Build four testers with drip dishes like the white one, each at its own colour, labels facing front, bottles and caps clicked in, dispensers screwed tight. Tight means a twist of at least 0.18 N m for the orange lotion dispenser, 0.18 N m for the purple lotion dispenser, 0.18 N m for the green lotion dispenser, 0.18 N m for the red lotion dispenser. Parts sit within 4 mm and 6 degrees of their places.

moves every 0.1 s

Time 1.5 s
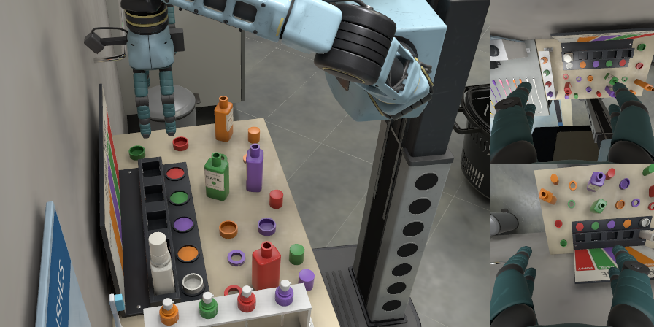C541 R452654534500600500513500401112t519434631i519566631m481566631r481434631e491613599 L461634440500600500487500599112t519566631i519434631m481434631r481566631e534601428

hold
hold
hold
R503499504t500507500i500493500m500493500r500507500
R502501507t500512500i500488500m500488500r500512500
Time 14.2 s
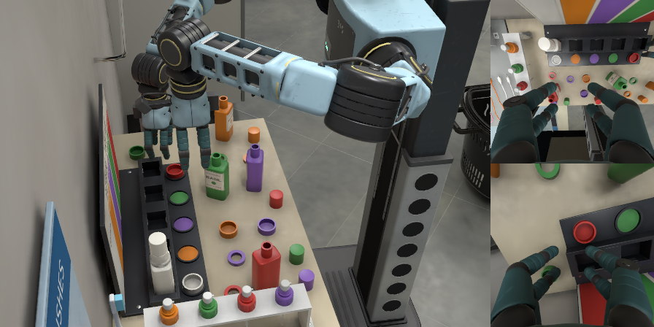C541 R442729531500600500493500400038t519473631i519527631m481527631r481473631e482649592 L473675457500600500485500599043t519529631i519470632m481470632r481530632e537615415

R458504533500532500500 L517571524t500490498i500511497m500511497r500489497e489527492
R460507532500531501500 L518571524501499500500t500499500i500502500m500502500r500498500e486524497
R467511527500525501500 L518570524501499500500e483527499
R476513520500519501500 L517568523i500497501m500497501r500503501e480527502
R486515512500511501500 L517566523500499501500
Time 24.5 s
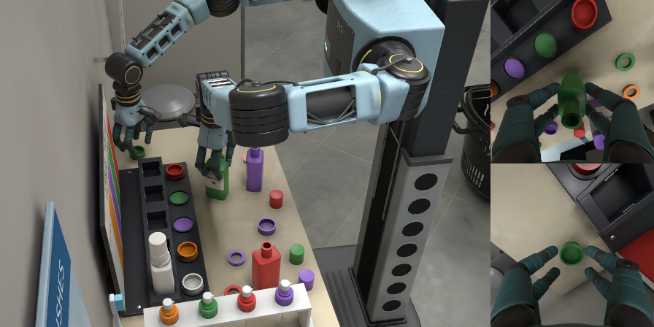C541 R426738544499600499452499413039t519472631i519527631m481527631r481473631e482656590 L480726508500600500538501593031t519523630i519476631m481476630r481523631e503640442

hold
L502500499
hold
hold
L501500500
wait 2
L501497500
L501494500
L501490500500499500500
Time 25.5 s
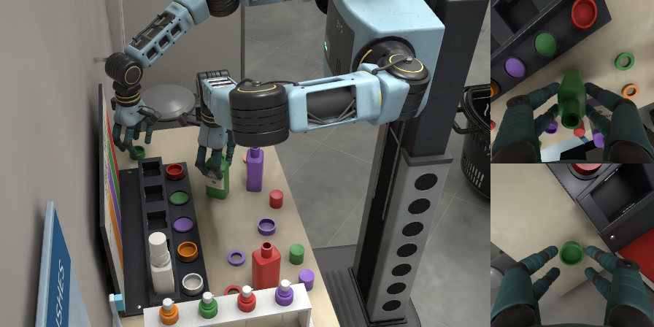C541 R426738544499600499452499413039t519472631i519527631m481527631r481473631e482656590 L480725508500600500538500593031t519523630i519476631m481476630r481523631e503640442

L500487499500497500500
L495486498500490500500
L489485497500481500500
L481485496500467500500
L474485494500455500500
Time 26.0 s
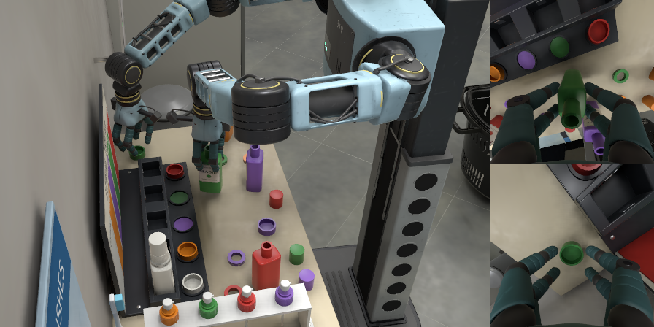C541 R426738544499600499452499413039t519472631i519527631m481527631r481473631e482656590 L475719506500600500508500600031t519523630i519476631m481476630r481523631e504637441

L469486493500447501500
L467487492500443501500
L467488492500442501500e497496508
L466489491500442501500e495496512
L466490492500442501500e495496513
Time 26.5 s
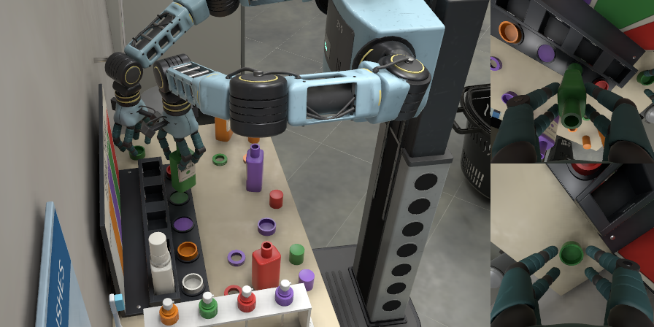C541 R426738544499600499452499413039t519472631i519527631m481527631r481473631e482656590 L461715503500600500434500575031t519523630i519476631m481476630r481523631e503636443

L467491492500442501500
L468493492500443501500
L469496492500446501500
L475500494500456501500
L482503495500467501500
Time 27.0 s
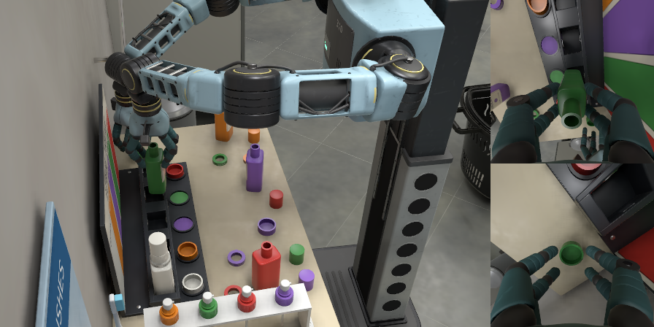C541 R426738544499600499452499413039t519472631i519527631m481527631r481473631e482656590 L445713500500600500400500493031t519523630i519476631m481476630r481523631e500637450

L491507497500481501500
L497510499
L500509500
L501505500
hold
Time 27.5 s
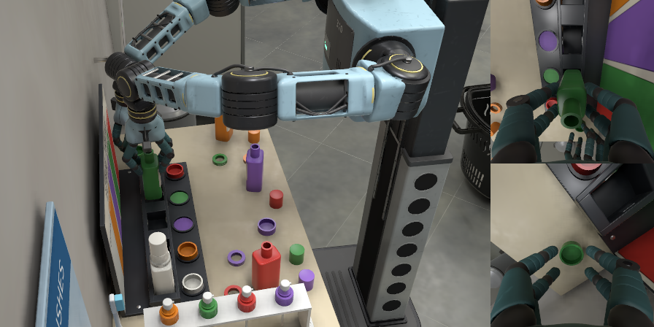C541 R426738544499600499452499413039t519472631i519527631m481527631r481473631e482656590 L443716499500600500402500482031t519523630i519476631m481476631r481524631e499639451

hold
hold
Lt499483495m500529488
L501500500500501499500
L500502500
L500503501501501499500
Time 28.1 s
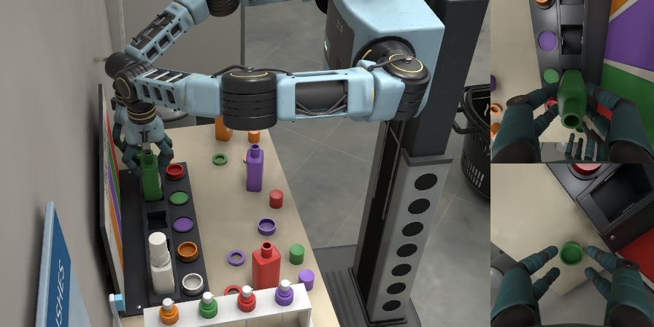C541 R426738544499600499452499413039t519472631i519527631m481527631r481473631e482656590 L443717499500600500402500482032t519524630i519476631m481476631r481524631e499640452

L501504501
L501504500
L501504500
L501504500
L502504500
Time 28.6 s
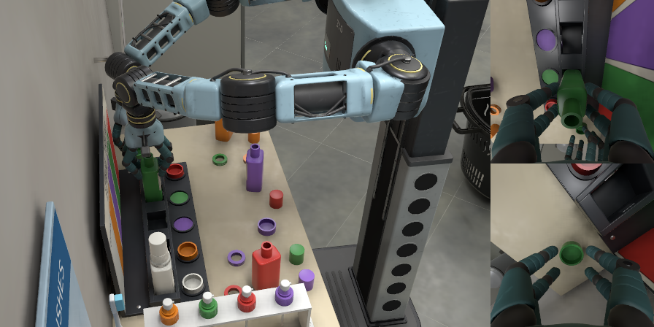C541 R426738544499600499452499413039t519472631i519527631m481527631r481473631e482656590 L442720499501600501401501483032t519524630i519476631m481476631r481524631e499641452

L502504500
L502505500
L501505500
L501504500
L501504500
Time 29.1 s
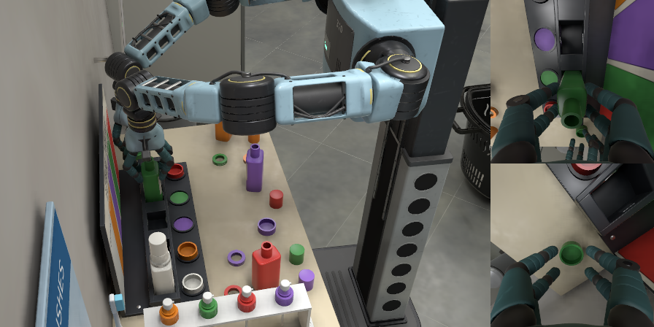C541 R426738544499600499452499413039t519472631i519527631m481527631r481473631e482656590 L443722499501600501401501483032t519524630i519476631m481476631r481524631e499643453

L502504500
L502504500
L501503500
L501502500
hold
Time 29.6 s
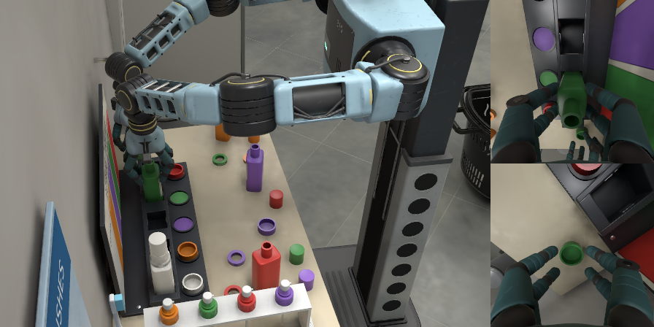C541 R426738544499600499452499413039t519472631i519527631m481527631r481473631e482656590 L443724499501600501401501483032t519524630i519476631m481476631r481524631e499644453

hold
R502505500 Lt500487496i500522492m500522492r500478492
R502510501i500499500m500499500r500501500 Lt500496499i500508498m500508498r500492498
R502513501t500504500i500494499m500494499r500507499 L501499500t500501500i500499500m500499500r500501500
R502512501i500495500m500496500r500505500 L501497500t500503500i500497500m500497500r500503500
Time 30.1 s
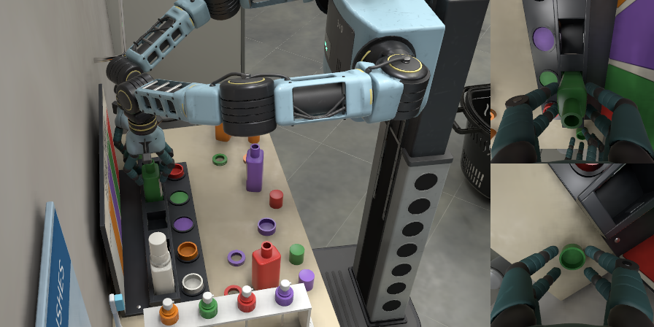C541 R426742544499600500452499413034t519474631i519525631m481525631r481476631e482658589 L443724499501600501401501483035t519525630i519474631m481474631r481526631e499644453

R501508500t500507500i500495500m500496500r500505500 L501492500t500505500i500495500m500495500r500505500
R501504500t500504500i500496500m500496500r500504500 L501484500t500506500i500494500m500494500r500506500
Rt500504500i500495500m500496500r500505500 L502474500
Rt500504500m500496500 L505466500i500498500m500498500
R502499500t500501500i500498500m500498500r500502500 L513462501500502500500r500501500
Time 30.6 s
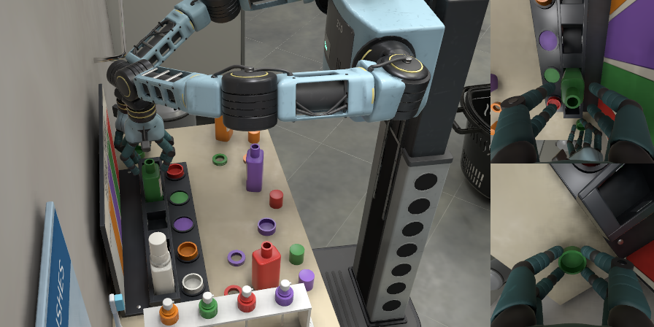C541 R426744544499600499452499413024t519480631i519520631m481521631r481480631e483659588 L443714499501600501401501483047t519531630i519469631m481468631r481532631e499639451

Rt500504499i500493498m500493498r500508498 L524462503499504500500t500504500i500496500m500497500r500504500
Rt500507497i500487495m500487496r500513495 L540465506499506500500
Rt500508497i500486495m500486495r500514495 L554470509500508500500m500497500e515473478
Rm500488496 L565475510500509499500
Rr500513495 L569479510500510499500
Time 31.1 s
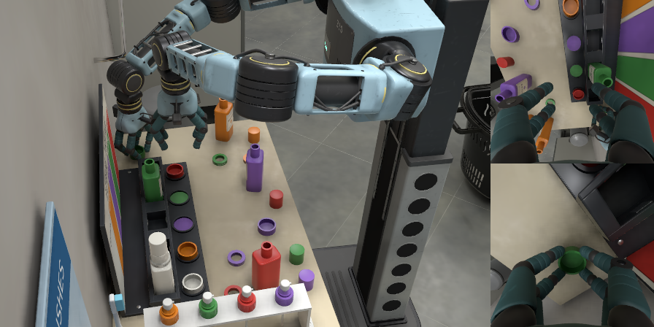C541 R426744544499600499452499413020t519482630i519518630m481518630r481482631e483659588 L464700503499600500400499494054t519535630i519465631m481466631r481535631e505627442

Rt499506498 L571482510500510499500
L570486511500511499500
L569490511500511499500
L565493510499510499500e508488496
L554497508499508499500e505490499
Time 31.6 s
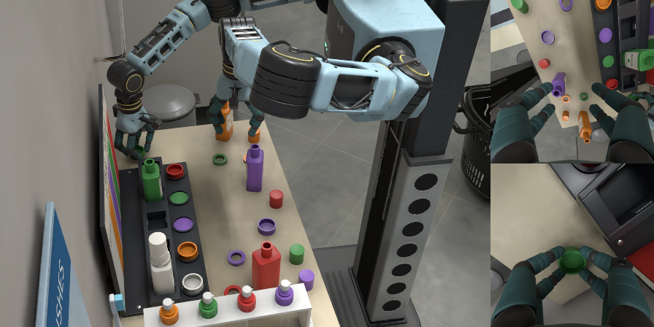C541 R426744544499600499452499413020t519482630i519518630m481518630r481482631e483659588 L492695506498600500400498508054t519535630i519465631m481465631r481535631e512620435

L540501506500506498500e502494501
L524507504e499501502
L511510502
L504511500
L502508500
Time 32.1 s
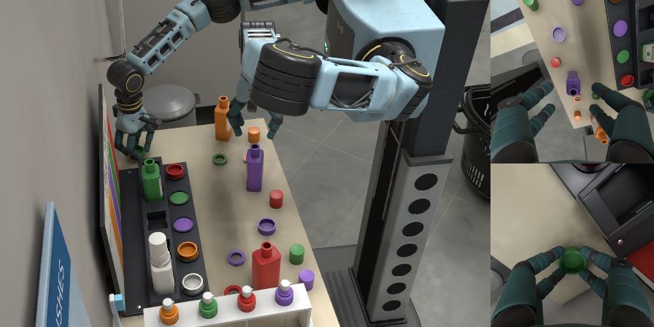C541 R426744544499600499452499413020t519482630i519518630m481518630r481482631e483659588 L502698508500600500401500514054t519535630i519465631m481465631r481535631e512619436

hold
hold
L501500500
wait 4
R502499500
R502499499
hold
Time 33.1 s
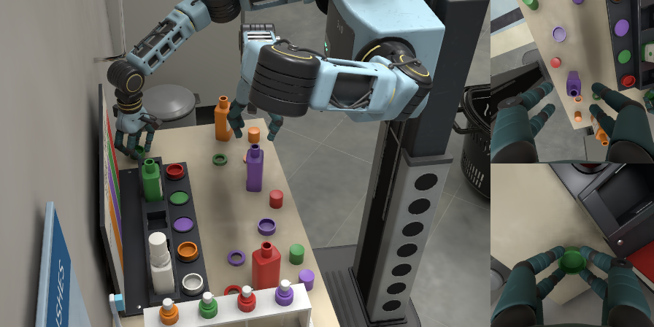C541 R426744544499600499452499413020t519482630i519518630m481518630r481482631e483659588 L502699508500600500401500514054t519535630i519465631m481465631r481535631e512620436

hold
hold
R502490501
R505482501
R515476501501497500500e498480516
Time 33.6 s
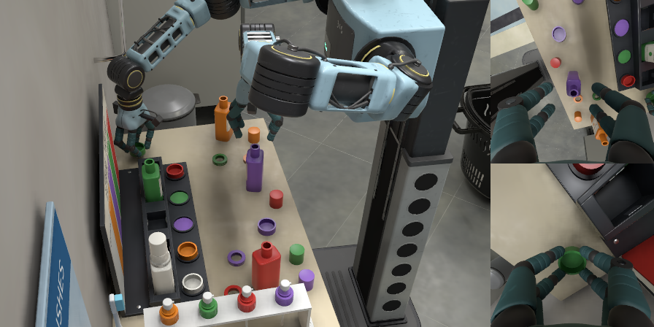C541 R427741544499600499452499413019t519482630i519518630m481518630r481482631e482658590 L502699508500600500401500514054t519535630i519465631m481465631r481535631e512620436

R529477502501494500500e499477525
R547480500500489499500e502475533
R560484496500485499500
R562488489500483499500
R557491481500482499500
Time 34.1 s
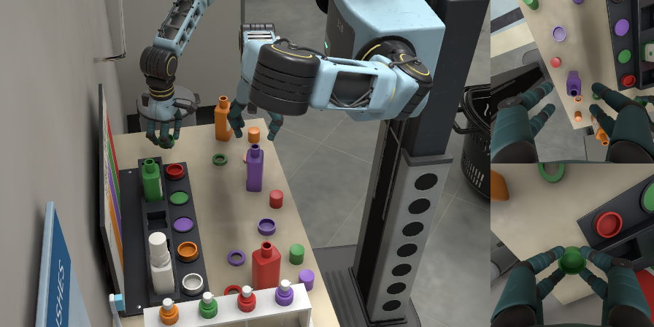C541 R446732542499600500467499405019t519482630i519518630m481518630r481482631e483647603 L503699508500600500401500514054t519535630i519465631m481465631r481535631e511620436

R547494472500481499500
R537496464500480499500
R526499455500480499500e494502464
R515501448500481499500e495506454
R504504441500482500500e498510444
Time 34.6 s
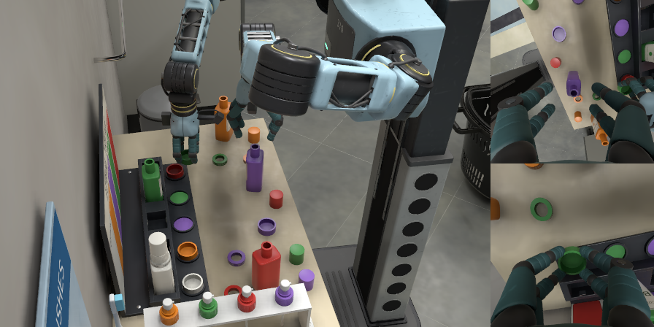C541 R461731525500600500497500400019t519482630i519518630m481518630r481482631e482647593 L502699508500600500401500514054t519535630i519465631m481465631r481535631e511620436

R495506438500483500500
R491510445500485500500
R490513457499489500500 L501500501
R493516475499494501500
R496517489
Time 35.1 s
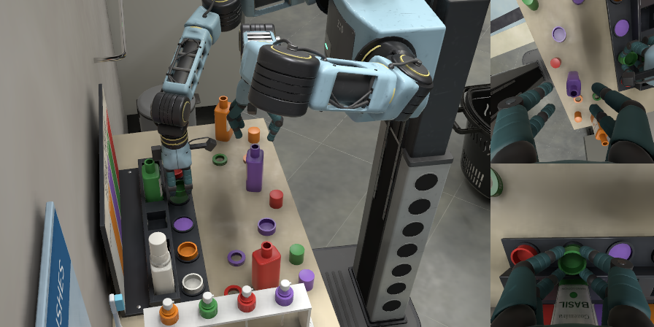C541 R458737502501600501518500402019t519482630i519518630m481518630r481482631e484655570 L502699508500600500401500514054t519535630i519465631m481465631r481535631e511620436

R498513498
R499507501
hold
R501500501
hold
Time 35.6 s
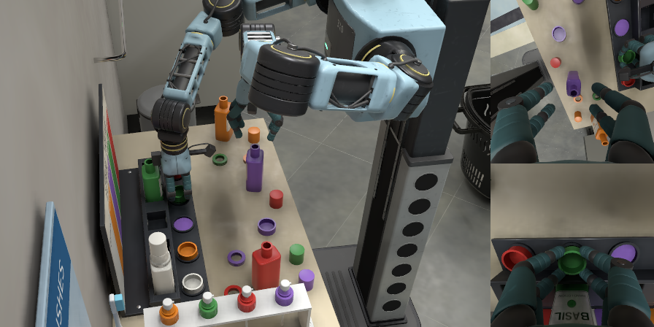C541 R457740502500600500518500402019t519482630i519518630m481518630r481482631e485657568 L502699508500600500401500514054t519535630i519465631m481465631r481535631e511620436

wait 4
R500499501
hold
hold
hold
R501500501
R501501501t499505499m500489496
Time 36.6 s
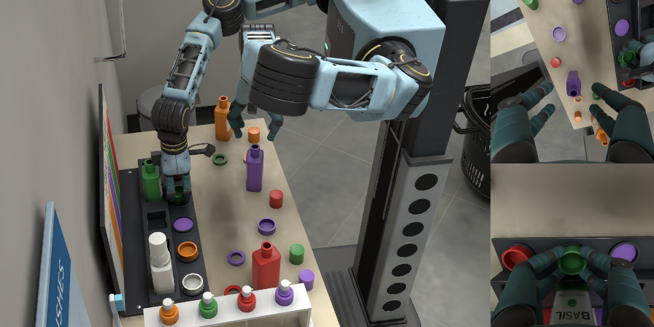C541 R457740502500600500518500402019t519482630i519518630m481518630r481482631e485657568 L502699508500600500401500514054t519535630i519465631m481465631r481535631e511620436

R500502502
R500503502
R500503501
R501503501
R501503501
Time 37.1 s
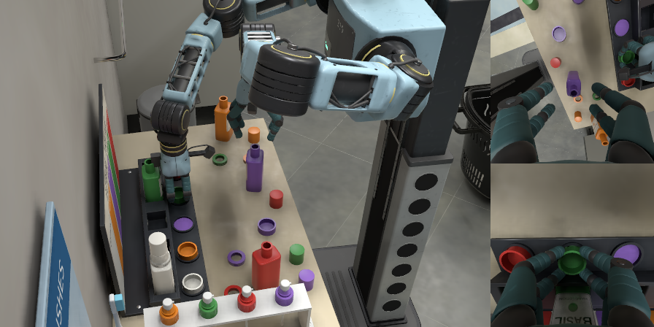C541 R457741502500600500518500402020t519482630i519518630m481518630r481482631e485658568 L503699508500600500401500514054t519535630i519465631m481465631r481535631e511620436

R501502501
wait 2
Rt500503499i500494498m500494498r500507498
R501499501t501500500i500499500m500499500r500499500
Rt500498500i500502500m500502500r500498500
R501497501t499496500i500504500m500504500r500496500
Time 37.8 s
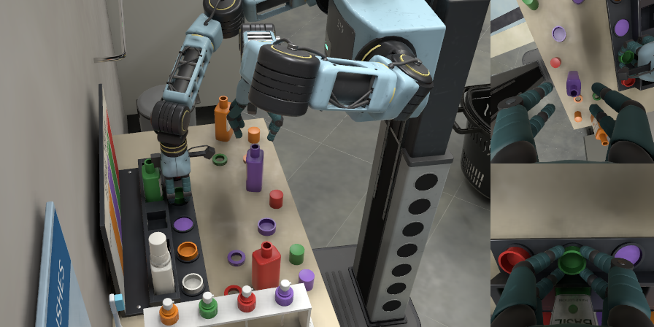C541 R457742502500600500518500402022t520481630i519519631m481519630r481480631e485659568 L502699508500600500401500514054t519535630i519465631m481465631r481535631e511620436

R501492501t499495500i500505500m500505500r500496500
R501485501
R502478504500499500500r500497500e496485508
R504472510i500500501m500500501r500501500e494479515
R508469524500498500500t500503500i500494499m500494499r500506499 L501499503
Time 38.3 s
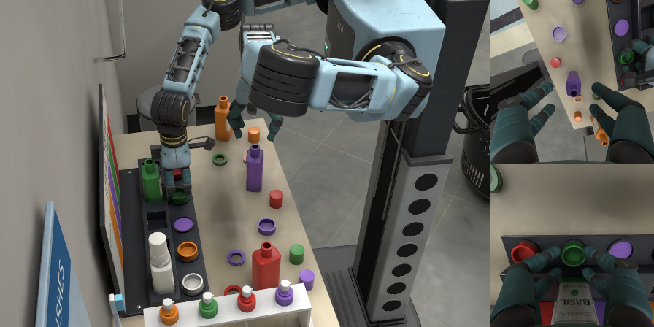C541 R457735503499600500519500402031t519476630i519524631m481524631r481476631e484653571 L502699508500600500401500514054t519535630i519465631m481465631r481535631e511620436

R511468540500497500500t500502500i500498500m500498500r500502500 L501500507
R515468555500495499500t500503500i500495499m500495499r500505499 L501509515
R517467564500495499500t500500501i500501501m500502501r500498501e500472567 L501519520
R519466568501495499500m500502501 L502528519
R520466569501494499500 L502530513
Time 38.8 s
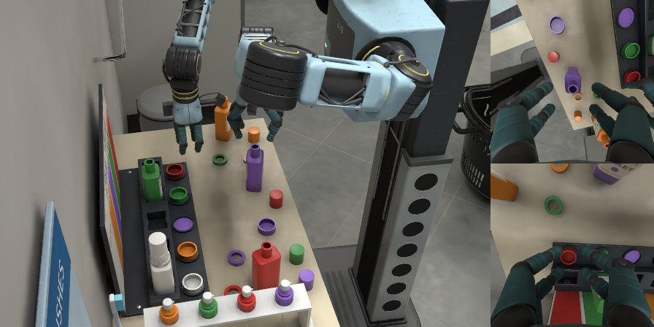C541 R464720527499600499525499403026t519478631i519521631m481521631r481479631e482641598 L502705514500600500401500514054t519535630i519465631m481465631r481535631e507622443

R520467569501494499500r500499500 L502524506500500501500
R520468568501494499500i500501500e529485568 L501516502
R520469568501494499500e536488565
R520470569501494499500e543493561 L501502500
R520473569502494499500e550499559
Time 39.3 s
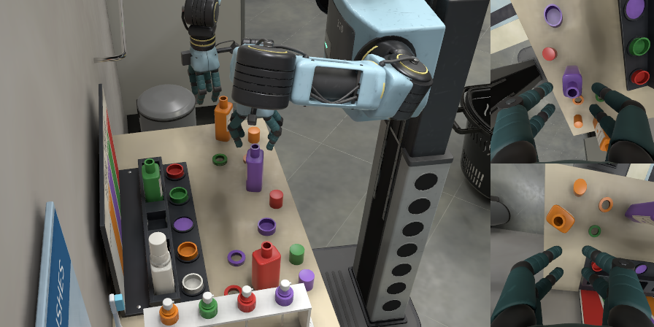C541 R472707555499600499534499406027t519478631i519522631m481522631r481478631e497634630 L503712515500600500401500514054t519535630i519465631m481465631r481535631e504625446

R519475568502495499500
R519478566501495499500
R518482563501495499500
R516487551501495499500
R512493538
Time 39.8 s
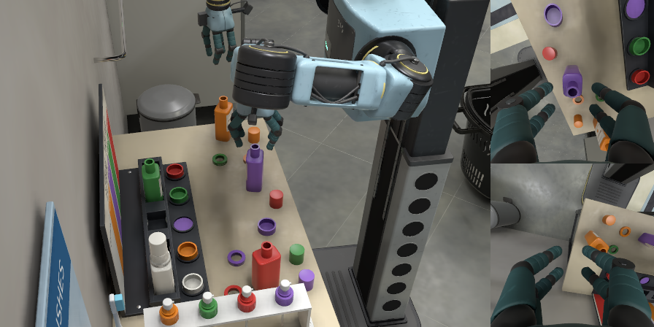C541 R481696587499600498542499409028t519478631i519522631m481522631r481478631e525641651 L503712516500600500401500514054t519535630i519465631m481465631r481535631e504625446

R507500521502498499500
R503507510
R501509503
R501508500 L501500499
hold
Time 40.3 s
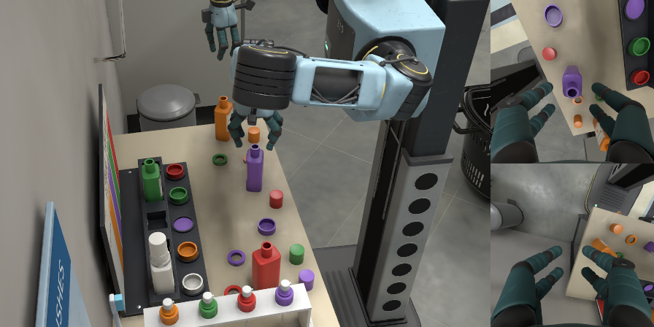C541 R482698593500600500544500410028t519478631i519522631m481522631r481478631e530644653 L502712515500600500401500514054t519535630i519465631m481465631r481535631e504625446

hold
R501500499
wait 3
R501499500
L501503499
L501509499
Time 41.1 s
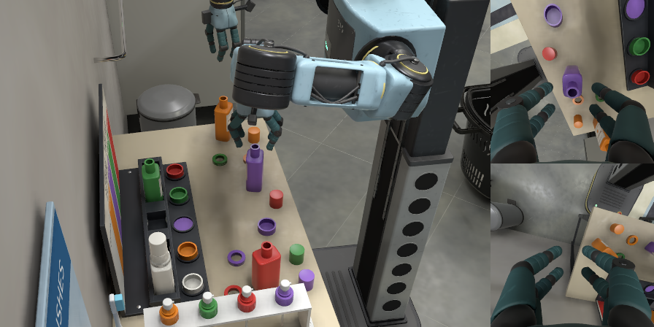C541 R482699593500600500544500410028t519478631i519522631m481522631r481478631e530644653 L503712515500600500401500514054t519535630i519465631m481465631r481535631e504625446

L502519499
L502532499
L502535499t500498500i500504500m500504500r500496500
L501528499t500491499i500514498m500514498r500486498
L501517499t500490500i500510500m500510500r500490500
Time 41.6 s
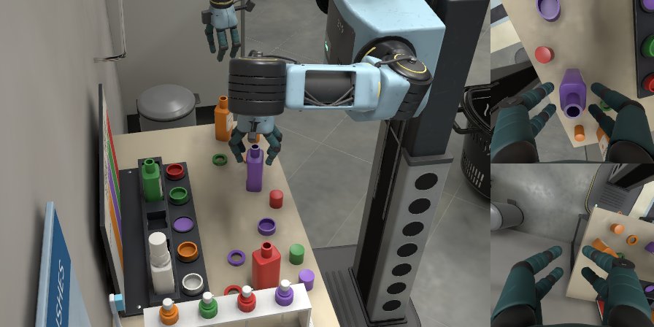C541 R482699593500600500544500410028t519478631i519522631m481522631r481478631e530644653 L503724515500600500401500514047t519532630i519469631m481469631r481531631e501632449

L502508499t500492501
L502503499t500496500i500507499m500507499r500493499
Lt500490497i500518494m500518494r500481494
L501501499t500484494i500527489m500527489r500472489
Li500526490r500474490
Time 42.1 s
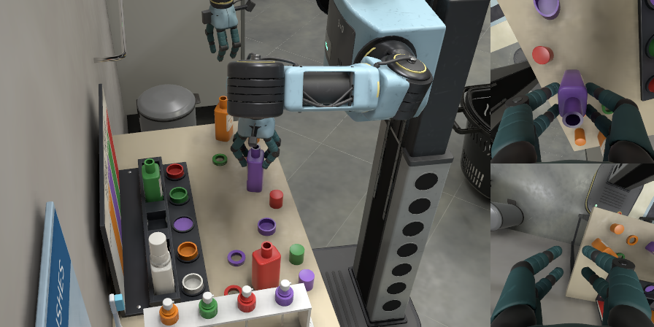C541 R482699593500600500544500410028t519478631i519522631m481522631r481478631e530644653 L503726515500600500401500514032t519524630i519476630m481477630r481524630e501633449

Lt500492498i500517495m500517495r500483495
Lt500491497m500517494r500482494
L501496500t500488496i500521492m500521492r500477492
L501490500t500486496i500524491m500524491r500475490
L500484499500502500500t499492498i500516495m500516495r500483495
L498480497500505500500
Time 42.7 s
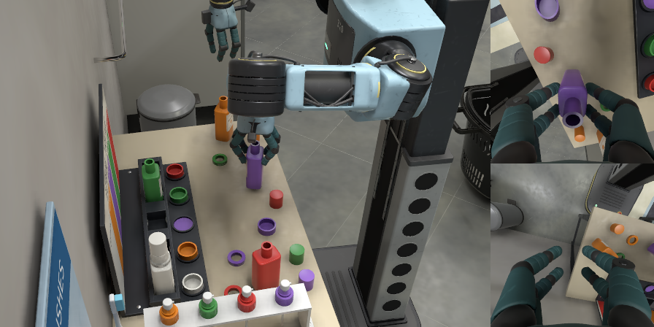C541 R482699593500600500544500410028t519478631i519522631m481522631r481478631e530644653 L503723515500600500401500515032t519525630i519476630m481477630r481524630e501632449

L492479492500514500500t500491498i500517495m500517495r500482494
L482481486500527500500t500489497i500520493m500520493r500479492e509490484
L472484480500541500500t500487496i500523492m500523491r500476491e510494481
L465486474500552500500t500486496i500524491m500524491r500474490e511498479
L461488472500558500500e511502477
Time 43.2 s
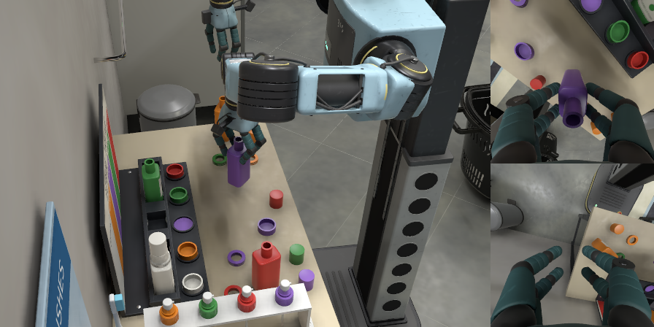C541 R482699593500600500544500410028t519478631i519522631m481522631r481478631e530644653 L491715508500600500424500565032t519525630i519477630m481477630r481524630e505628441

L460489470500561500500e510504480
L460491470500561501500e508506484
L460492470500562501500e506506488
L460493471499562501500
L459494471499562501500
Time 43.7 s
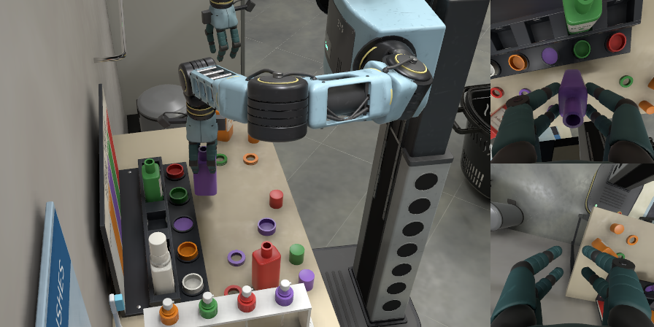C541 R482699593500600500544500410028t519478631i519522631m481522631r481478631e530644653 L472712495500600500510500599032t519525630i519477630m481477630r481524630e509631433

L460496471500562501500
L460497470500562500500
L460498471500561501500
L461500472500559501500
L466503475500552501500
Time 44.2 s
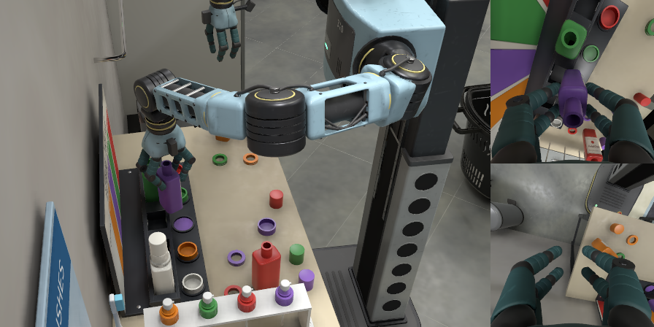C541 R482699593500600500544500410028t519478631i519522631m481522631r481478631e530644653 L455711483501600500582499557032t519525630i519477630m481477630r481524630e509636432

L474505480500541501500e494508507
L483508487499528501500
L492511494499515501500
L498511498
L501507499
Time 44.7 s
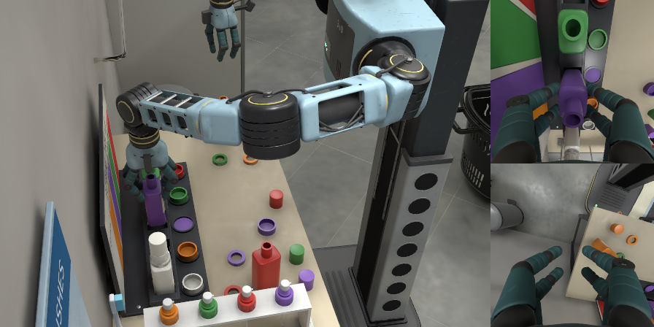C541 R482699593500600500544500410028t519478631i519522631m481522631r481478631e530644653 L447716477500600500598500519032t519525630i519477630m481477630r481524630e507640434

hold
L502500500
hold
hold
L501500500
L500501500
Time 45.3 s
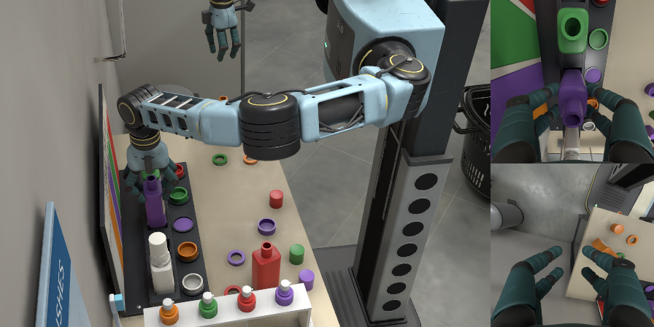C541 R482699593500600500544500410028t519478631i519522631m481522631r481478631e530644653 L447717477500600499598500519032t519525630i519476630m481477630r481524630e507640434

L500502500
L501504500
L502505500
L502505500
L501505500
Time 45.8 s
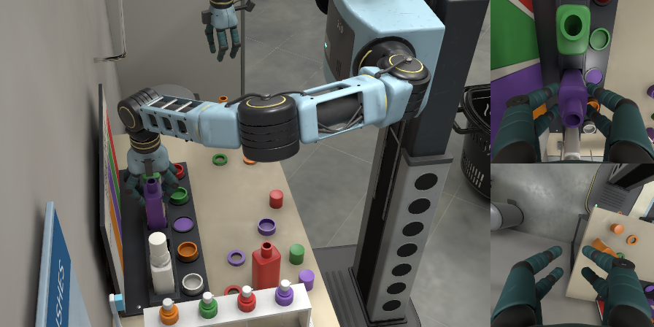C541 R482699593500600500544500410028t519478631i519522631m481522631r481478631e530644653 L447719478500600499598500519032t519525630i519476630m481477630r481524630e506641435

L501505499
L501505499
L501505499
L501505500
L501505500
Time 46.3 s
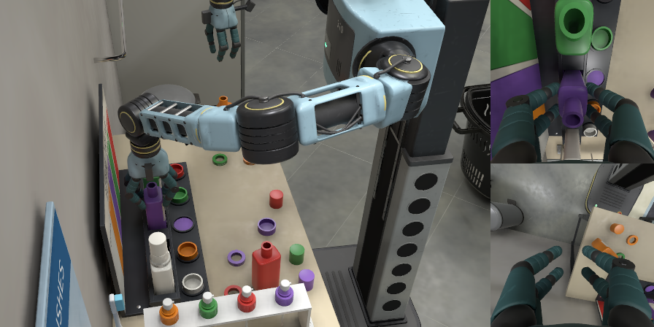C541 R482699593500600500544500410028t519478631i519522631m481522631r481478631e530644653 L447722478500600499598500519032t519525630i519476630m481477630r481524630e506643435

L502505499
L502505499
L501504499
hold
hold
Lm501525490r501474490
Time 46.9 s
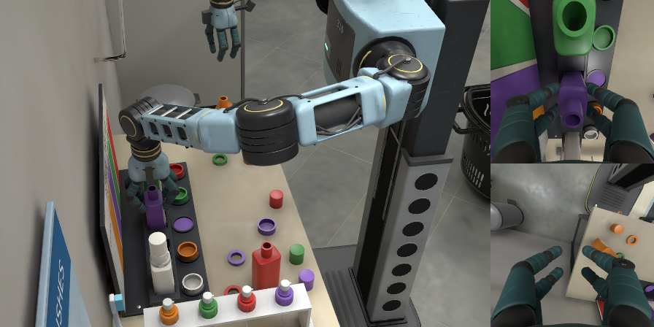C541 R482699593500600500544500410028t519478631i519522631m481522631r481478631e530644653 L447724478500600499598500519033t519525630i519476630m481477630r481525630e506644435

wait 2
Lt500493498i500513496m500513496r500486496
L502499500t500499500i500499500m500499500r500499500
L502498500t500502500i500498500m500498500r500502500
L501497499t500504500i500496500m500496500r500504500
L501490499t500504500
L501481499500499500500
L502470500i500498500m500497500r500502500
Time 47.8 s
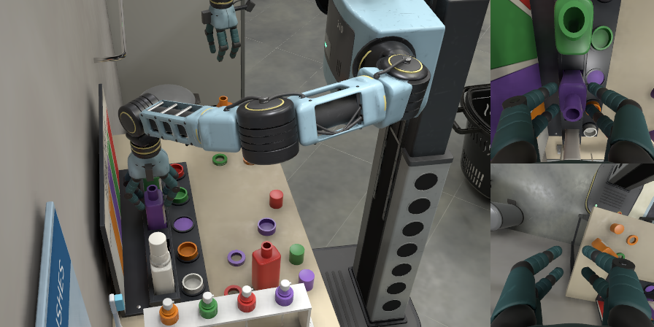C541 R482699593500600500544500410028t519478631i519522631m481522631r481478631e530644653 L447721477500600499598500519042t519529630i519472630m481472630r481529631e506642435

L504463498500498500500t500505501i500494501m500493501r500506501
L512462493500490500500
L524466485500480500500t499504501i500495501
L541473474500465500500i500497500r500502500e531481466
L555481465500453500500e544484457
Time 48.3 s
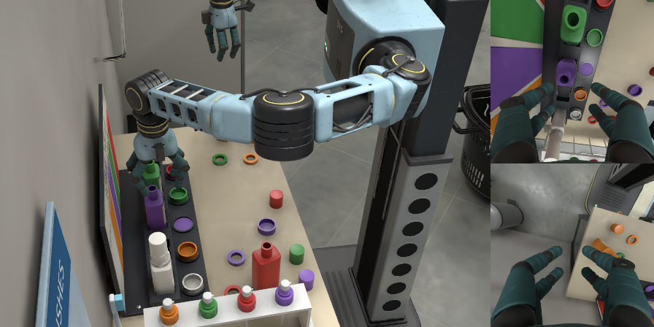C541 R482699593500600500544500410028t519478631i519522631m481522631r481478631e530644653 L454705473499600499591501541052t519534631i519466631m481466631r481534631e513634426

L565488459501444500500t500501500e555492453
L570494457501440499500e564500454
L572498457501439499500
L571502457501439498500
L569506458500440499500
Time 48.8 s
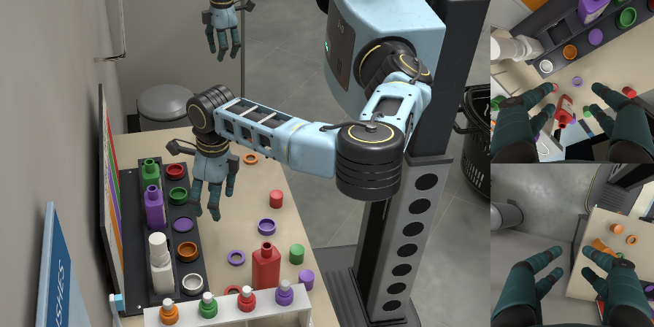C541 R482699593500600500544500410028t519478631i519522631m481522631r481478631e530644653 L484702453498600500523500597054t519535631i519465631m481466631r481535631e544635405

L566509460500442498500
L555511468500452499500
L541513477500465498500
L524516487499480498500
L511517494
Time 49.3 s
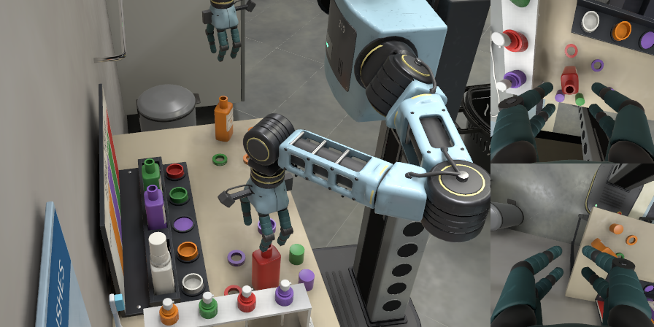C541 R482698592500600500544500410028t519478631i519522631m481522631r481478631e530644653 L506707440499600500458499591054t519535631i519465631m481466631r481535631e573649402

L504514498499497499500
L501509500500499500500
L501504500
hold
hold
